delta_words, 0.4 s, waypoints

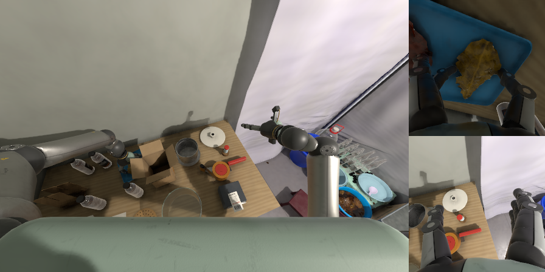R 266 509 433, -12 61 78, 99 1 14, 126, tips 0 -75 145, 23 74 147, 0 74 147, -23 74 147. L -458 826 344, -4 100 -3, -67 -5 -74, 78, tips 0 49 145, 23 -90 139, 0 -46 146, -23 -87 141. Base. Head 0 54. Camera 850, 0 82 58, 100 0 0

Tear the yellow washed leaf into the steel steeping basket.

R right 0 close 19t500513500i500487500m500487500r500487500 L left 7 up 33 near 1 tipaway 0 close 15t500482499i500505503m500528497r500506504 B500500500
